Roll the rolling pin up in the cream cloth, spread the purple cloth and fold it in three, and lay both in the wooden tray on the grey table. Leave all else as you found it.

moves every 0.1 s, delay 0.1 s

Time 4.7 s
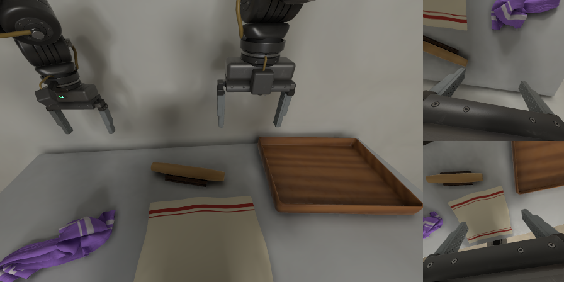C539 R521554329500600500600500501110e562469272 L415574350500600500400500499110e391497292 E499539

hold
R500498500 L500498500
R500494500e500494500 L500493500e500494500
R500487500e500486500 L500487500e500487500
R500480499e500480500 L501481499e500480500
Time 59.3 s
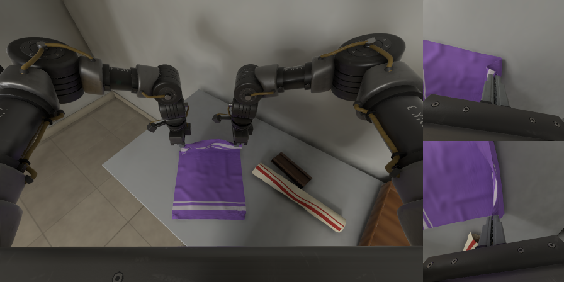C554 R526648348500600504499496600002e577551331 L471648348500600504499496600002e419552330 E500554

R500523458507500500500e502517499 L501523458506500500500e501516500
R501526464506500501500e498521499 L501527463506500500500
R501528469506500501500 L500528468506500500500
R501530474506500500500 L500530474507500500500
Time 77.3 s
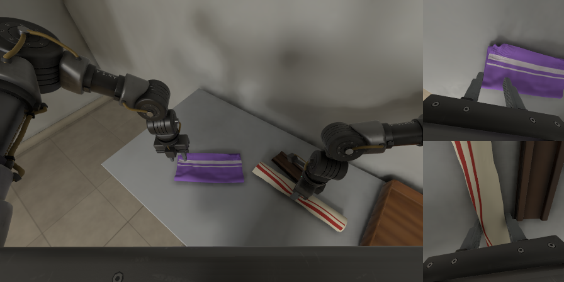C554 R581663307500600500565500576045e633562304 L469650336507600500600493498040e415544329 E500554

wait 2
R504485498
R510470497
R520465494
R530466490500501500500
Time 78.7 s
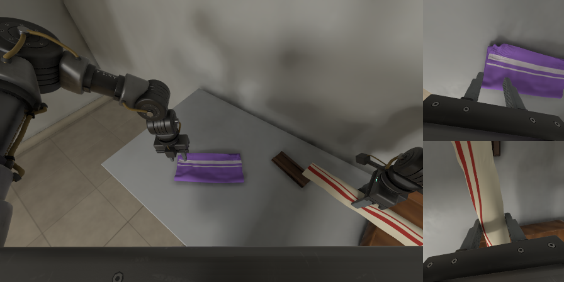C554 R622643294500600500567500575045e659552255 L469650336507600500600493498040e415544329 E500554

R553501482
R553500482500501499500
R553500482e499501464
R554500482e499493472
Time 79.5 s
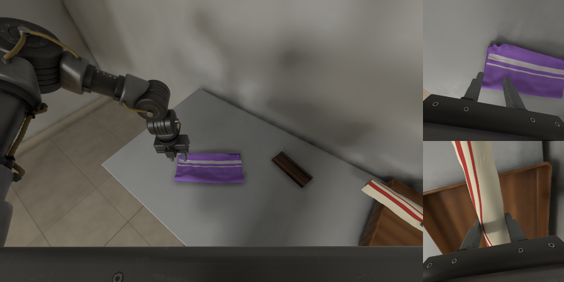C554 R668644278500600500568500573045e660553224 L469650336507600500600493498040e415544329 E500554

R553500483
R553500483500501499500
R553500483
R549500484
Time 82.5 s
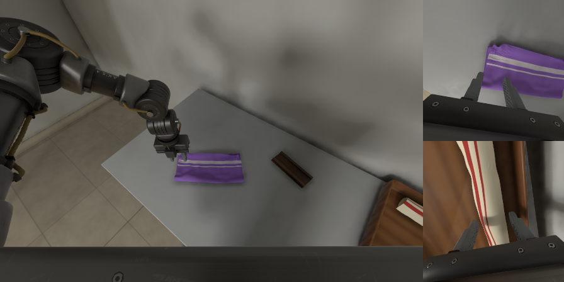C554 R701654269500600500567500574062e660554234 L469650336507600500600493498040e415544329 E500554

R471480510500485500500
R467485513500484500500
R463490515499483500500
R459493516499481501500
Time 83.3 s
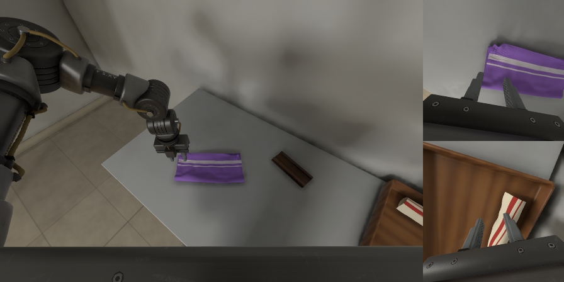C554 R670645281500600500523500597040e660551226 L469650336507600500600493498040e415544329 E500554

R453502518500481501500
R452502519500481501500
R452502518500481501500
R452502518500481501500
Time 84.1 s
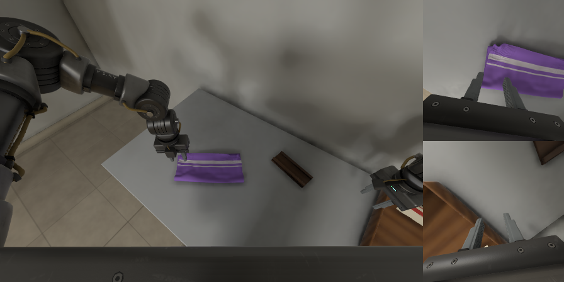C554 R630647296500600500468500595040e660555248 L469650336507600500600493498040e415544329 E500554

R453501518500481500500e489506548
R453502519500481500500e485504552
R452502519500481500500e481503554
R452502518500481500500e477498555
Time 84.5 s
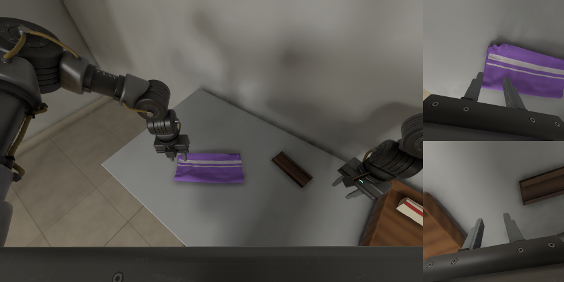C554 R610648304500600500443500582040e655557267 L469650336507600500600493498040e415544329 E500554

R453501518500481500500e474493554
R453501518500481501500e467491554
R453502518500481501500e464493551
R454502518500481500500e462498547
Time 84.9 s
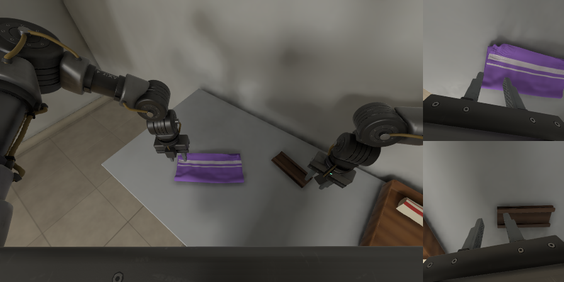C554 R590649312500600500422500563040e644556291 L469650336507600500600493498040e415544329 E500554

R453501519500481500500e459500544
R453501518500481500500
R453501518500481500500
R452502518500481501500
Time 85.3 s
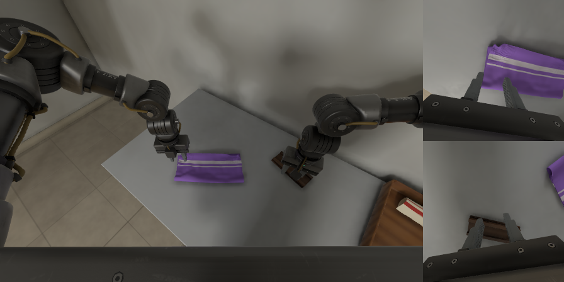C554 R570649320500600500408500539040e627555310 L469650336507600500600493498040e415545329 E500554

R453503518500482501500
R453505518500483501500 L500501500
R453506517500485502500 L498506500
R453508518501486503500e459505517 L497512499
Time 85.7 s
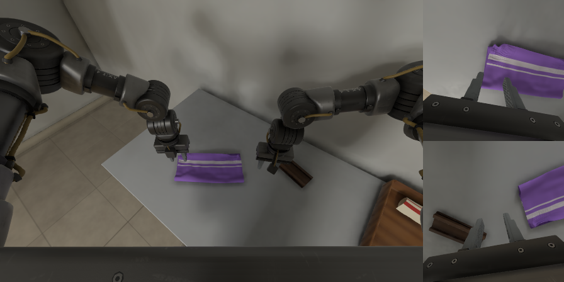C554 R550651327499600499401500514040e608558322 L469651336507600500600493498040e415545329 E500554

R454512518501490504500 L496515499
R458516517501494505500 L496514499
R473512510 L498509500
hold
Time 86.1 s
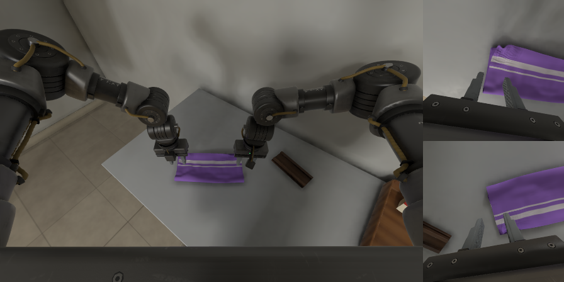C554 R532656334494600500400494501040e592562328 L467657335507600500600493498040e415549329 E500554

hold
hold
hold
hold
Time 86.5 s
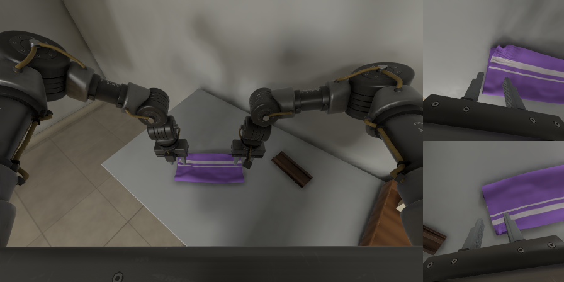C554 R531657335493600500400493501040e590563328 L467657336507600500600493498040e414550330 E500554

R497511500 L500510500
R495520500e497508500 L501520499e499521500
R496523500e494516499 L501524499e497528499
R498519500500500500500e497516498 L500520500
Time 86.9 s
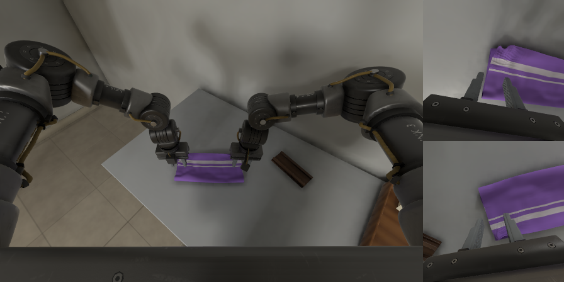C554 R530662335493600500400493501040e589565328 L468662335507600500600493498040e415554329 E500554

R498515499e498513498 L499515500
R499510500e499506499 L500509500
R500505500
hold
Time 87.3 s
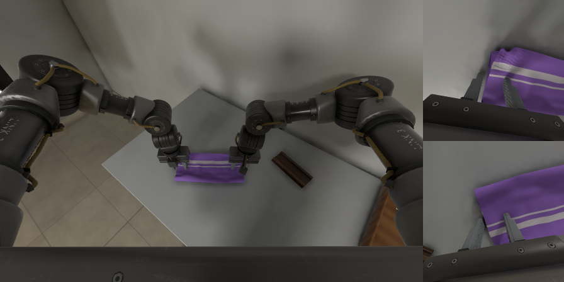C554 R529667335493600500400493501040e588570328 L467667336507600500600493498041e415560329 E500554

hold
R497502500500500501460 L504502499500499499460
R493502500 L508502499
R489502500 L512502499
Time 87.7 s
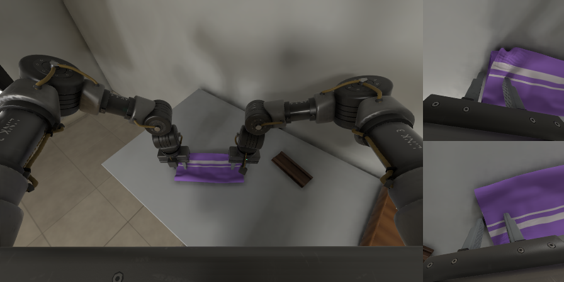C554 R529667335494600500400494501041e587570328 L468667336507600501600493499031e415560329 E500554

R488502500 L510502500
R493502500 L504503500
L502504499499500500500
hold
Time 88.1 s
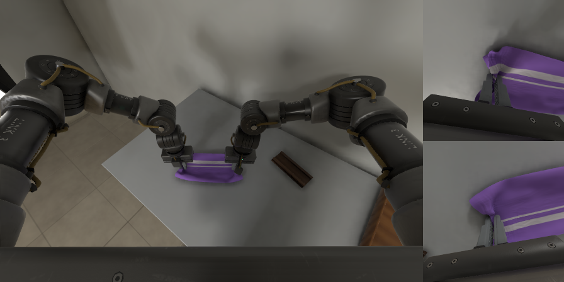C554 R525667335493600501400493501005e585571329 L472667336507600501600493499007e418561330 E500554

hold
hold
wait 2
R502488501 L502489501
R504472504499499499500 L504474502
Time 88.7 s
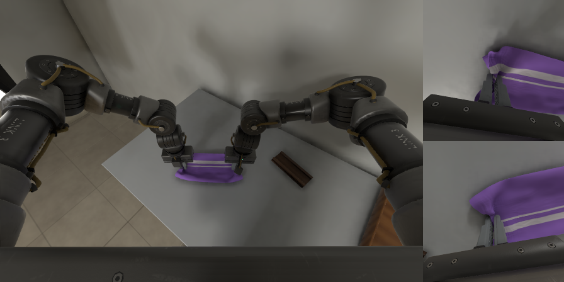C554 R525667335493600501400493501005e584571329 L472667336507600500600493499007e418561330 E500554

R509463512500497499500 L509465505500497501500
R514461517500495500500 L515461508500495501500
R519461522500494500500 L520461511500494500500
R522462526499493500500 L524461513500493500500
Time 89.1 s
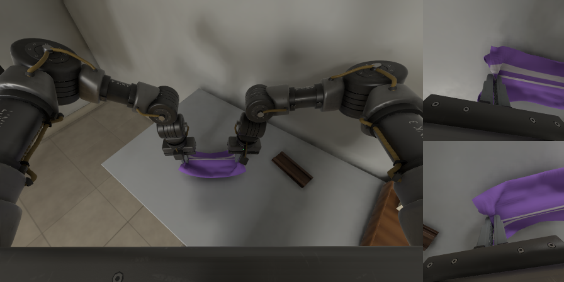C554 R529654339493600500400493497005e589561329 L475654337507600500600493503005e420551330 E500554

R525461530499492500500 L526461515500492500500
R526461532500492500500 L528461516500491500500e525473500
R526461533500491500500e508461495 L529461517500490500500e527473499
R527461533500491499500e502458495 L529461516500491500500e527475498
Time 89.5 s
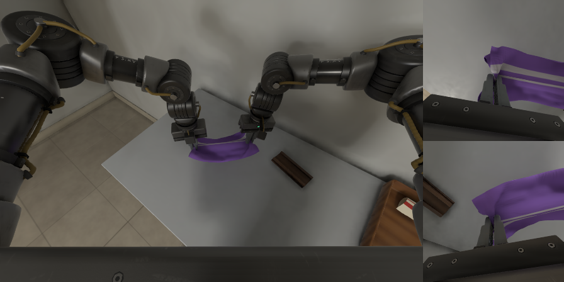C554 R539637351493600499401492486005e595548327 L486637343507600501599493514005e428541331 E500554

R527460534501491499500e500463495 L529461516500491500500
R525464531501491500500 L527464515500491500500
R516477520 L518477510500494500500
R506492507500498500500 L506492504
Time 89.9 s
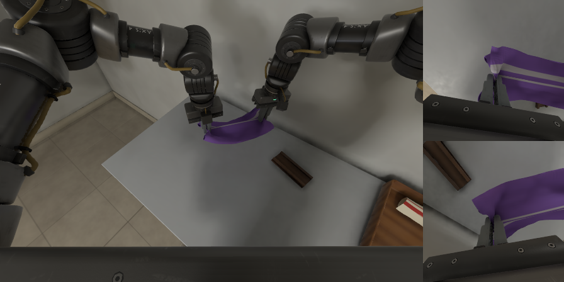C554 R550621365493600498404493473005e596533325 L498621350507600502596493527005e439531330 E500554

R500500501
hold
hold
hold
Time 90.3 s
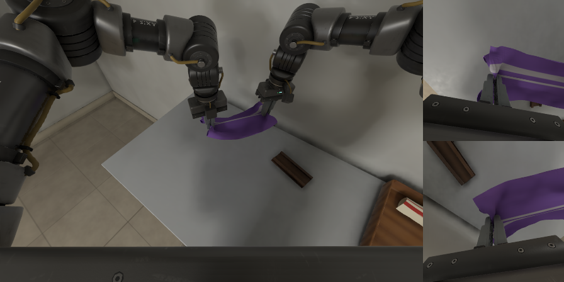C554 R551619367493600498404493471005e596532325 L500619351507600502596493529005e441530329 E500554

R502501499
L500501499
R500501500
hold
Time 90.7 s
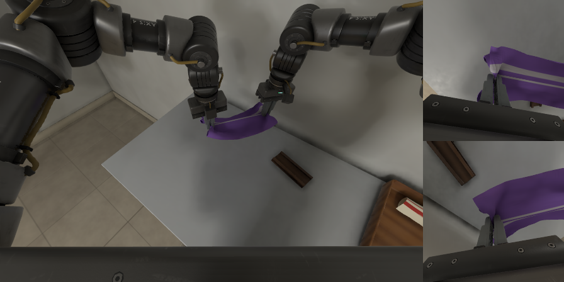C554 R551619367493600498404493471005e596532325 L500619351507600502596493528005e440530329 E500554

R500500500
hold
B500500498
B500500492
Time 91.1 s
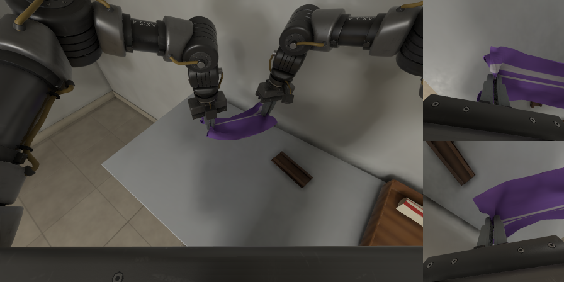C554 R551620367493600498404493471005e596532325 L500620351507600502596493528005e441530329 E500554

B500500483
B500500474
L502499499 B500500465
R503500499 B500500457
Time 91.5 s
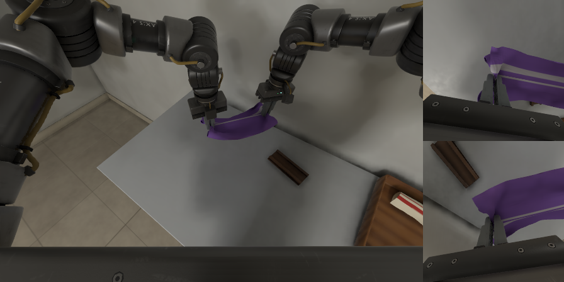C554 R551620367493600498404493471005e596532325 L500620351507600502596493528005e441530329 E500554

L502500500 B500500450
B500500443
B500500437
B500500431
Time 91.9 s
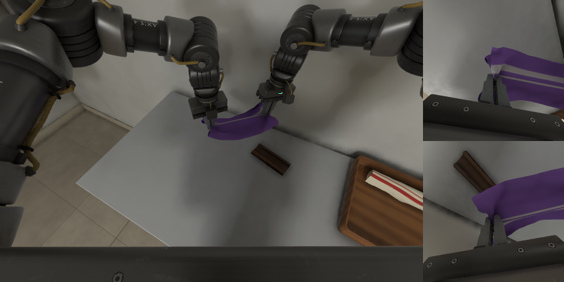C554 R552620367493600498404493471005e596532325 L500620351507600502596493529005e441530329 E500554

B500500427
R502500499 L501499499 B500500422
B500500420
B499500416
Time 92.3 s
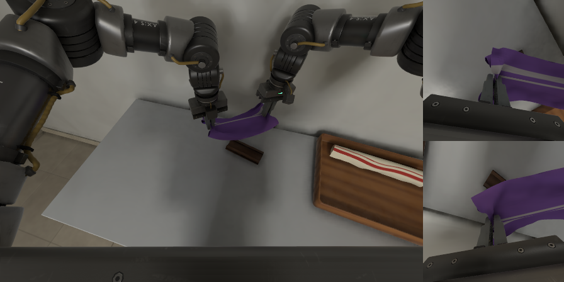C554 R552620367493600498405493471005e596532325 L500620351507600502595493529005e441530329 E500554

B499500416
R500499499 B500500415
B500500416
B500500419
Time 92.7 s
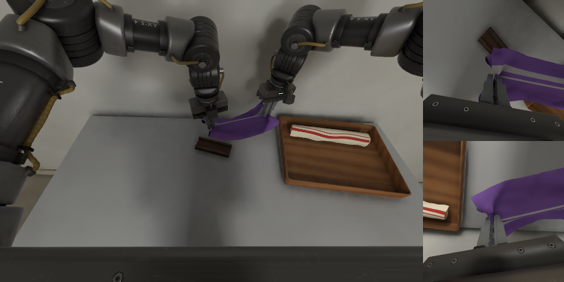C554 R552620366493600498405493471005e597532325 L500619351507600502595493529005e441530329 E500554

B500500420
B500500423
B500500429
B500500434
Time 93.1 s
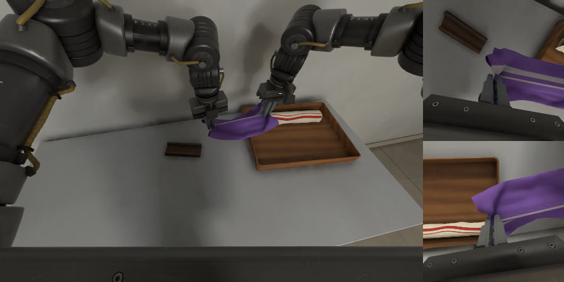C554 R552620366493600498405492471005e599532322 L500619351507600502595493529005e444530330 E500554

R499499500 B500500439
B500500446
L498500500 B500500454
R499500500 B500500461
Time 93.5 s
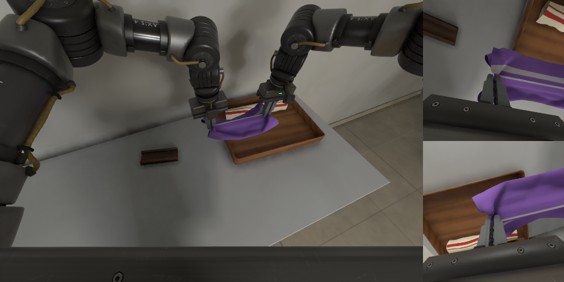C554 R552620367493600498405492471005e596532325 L500619351507600502596493529005e441530329 E500554

R499500500 B499500470
L498500499 B499500478
R498499500 B500500487
hold
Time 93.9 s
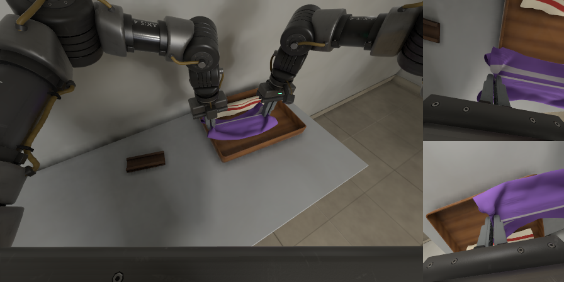C554 R552620367493600498405492471005e596532325 L500620351507600502596493529005e441530329 E500554

L498500500
hold
R500500500
hold
